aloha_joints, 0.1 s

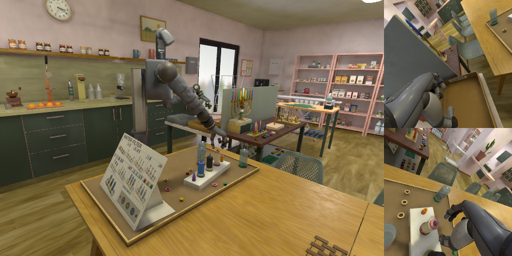R joints 4 95 -51 114 17 -19 74, 384 -443 935, 0 0 -100, 100 7 0, 38, tips 15 20 125, 24 73 126, 7 74 126, -10 40 66, -22 40 59. L joints 4 32 11 117 51 -88 -21, 460 320 1018, 0 0 -100, -86 51 0, 28, tips 16 -17 107, 16 -77 108, 6 -44 74, -10 -41 66, -21 -39 59. Torso joints 838. Base. Camera 55 -1550 1361, 14 95 -27, 99 -14 3
[0.063, 0.557, 0.200, 2.036, 0.895, -1.532, -0.363, 0.29, 0.016, -0.017, 0.107, 0.016, -0.077, 0.108, 0.006, -0.044, 0.074, -0.010, -0.041, 0.066, -0.021, -0.039, 0.059, 0.076, 1.655, -0.899, 1.997, 0.301, -0.332, 1.285, 0.40, 0.015, 0.020, 0.125, 0.024, 0.073, 0.126, 0.007, 0.074, 0.126, -0.010, 0.040, 0.066, -0.022, 0.040, 0.059, 0.838, 0.000, 0.000, 0.000]

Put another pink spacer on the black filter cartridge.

[0.063, 0.557, 0.200, 2.036, 0.896, -1.532, -0.363, 0.29, 0.016, -0.017, 0.106, 0.016, -0.076, 0.107, 0.006, -0.044, 0.074, -0.010, -0.041, 0.066, -0.021, -0.039, 0.059, 0.119, 1.673, -0.956, 2.029, 0.211, -0.445, 1.514, 0.40, 0.015, 0.020, 0.125, 0.024, 0.072, 0.126, 0.007, 0.073, 0.126, -0.010, 0.040, 0.065, -0.021, 0.039, 0.059, 0.838, 0.000, 0.000, 0.000]
